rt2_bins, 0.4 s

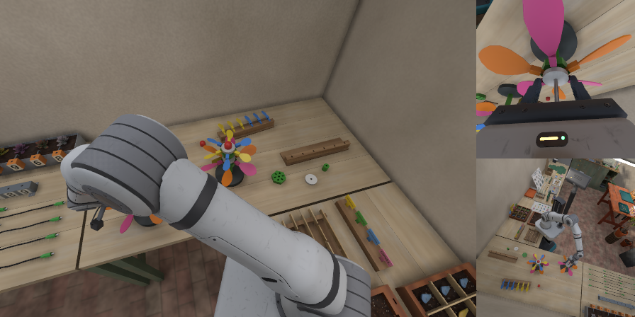R 253 572 140, 45 -2 -89, 5 100 0, 58. Base. Head 11 53. Camera -4 165 801, 59 12 -80, 20 -98 0

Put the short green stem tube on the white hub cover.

0 135 115 186 128 129 121 159 128 128 128 128 128
